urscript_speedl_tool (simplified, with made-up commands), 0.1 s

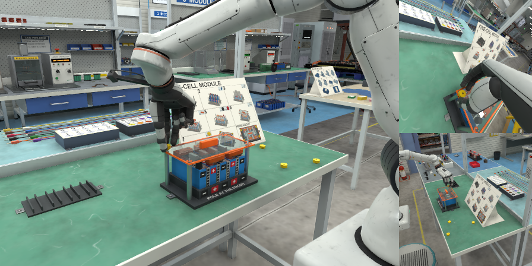R -94 287 830, 1 100 -1, 22 0 98, 33, tips 21 39 177, 33 93 178, 9 94 178, -14 58 92, -30 57 83. Base. Camera 438, 0 30 95, 100 -1 0

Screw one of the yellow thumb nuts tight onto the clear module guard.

speedl(in_tool([0.003, -0.002, 0.009, -0.02, 0.08, -1.37]), a=5)
rq_move(192)
set_thumb([0.000, 0.000, 0.000])
set_index([0.000, 0.000, 0.000])
set_middle([0.000, 0.000, 0.000])
set_ring([0.000, -0.010, 0.001])
set_little([0.000, 0.000, 0.000])
set_base([0.000, 0.000, 0.00])
